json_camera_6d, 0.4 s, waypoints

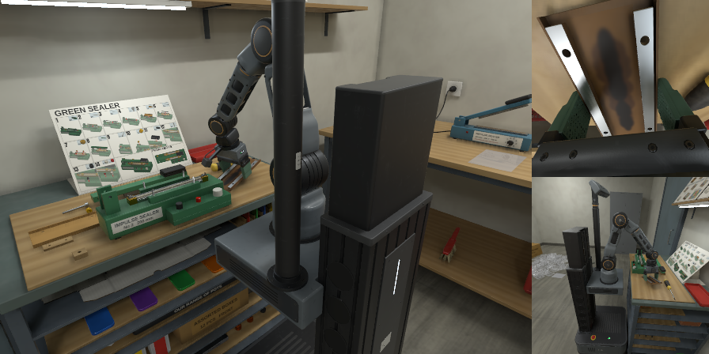R -101 -23 1129, 17 79 59, -82 -21 53, 81. Base. Camera 467, -2 -92 -39
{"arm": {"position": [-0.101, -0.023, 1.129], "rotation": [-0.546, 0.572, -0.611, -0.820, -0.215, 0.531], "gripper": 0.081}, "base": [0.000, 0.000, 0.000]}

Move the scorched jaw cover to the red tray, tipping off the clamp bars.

{"arm": {"position": [-0.104, -0.034, 1.120], "rotation": [-0.507, 0.702, -0.500, -0.821, -0.215, 0.530], "gripper": 0.070}, "base": [0.000, 0.000, 0.000]}
